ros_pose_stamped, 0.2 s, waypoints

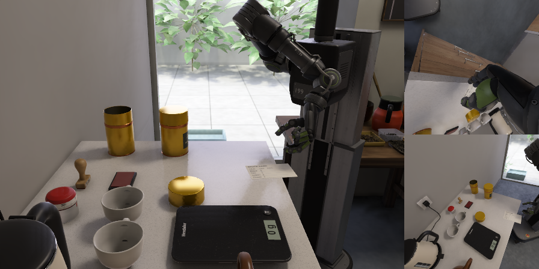R 346 64 53, 65 -62 -44, 20 70 -69, 38, tips 17 21 113, 25 74 114, 7 78 114, -12 46 64, -26 44 58. Camera 1154 532 453, -65 -65 -39, -71 70 0
pose: {position: {x: 0.3462, y: 0.0640, z: 0.0532}, orientation: {x: -0.046, y: 0.846, z: -0.385, w: 0.365}}
gripper: {position: 0.0384}
thumb: {thumb_x: 0.0167, thumb_y: 0.0213, thumb_z: 0.1134}
index: {index_x: 0.0253, index_y: 0.0740, index_z: 0.1139}
middle: {middle_x: 0.0067, middle_y: 0.0779, middle_z: 0.1142}
ring: {ring_x: -0.0118, ring_y: 0.0460, ring_z: 0.0639}
little: {little_x: -0.0260, little_y: 0.0443, little_z: 0.0584}

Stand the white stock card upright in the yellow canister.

pose: {position: {x: 0.3427, y: 0.0722, z: 0.0520}, orientation: {x: -0.143, y: 0.806, z: -0.417, w: 0.394}}
gripper: {position: 0.0318}
thumb: {thumb_x: 0.0157, thumb_y: 0.0248, thumb_z: 0.1134}
index: {index_x: 0.0255, index_y: 0.0732, index_z: 0.1139}
middle: {middle_x: 0.0067, middle_y: 0.0728, middle_z: 0.1142}
ring: {ring_x: -0.0118, ring_y: 0.0460, ring_z: 0.0640}
little: {little_x: -0.0259, little_y: 0.0444, little_z: 0.0585}
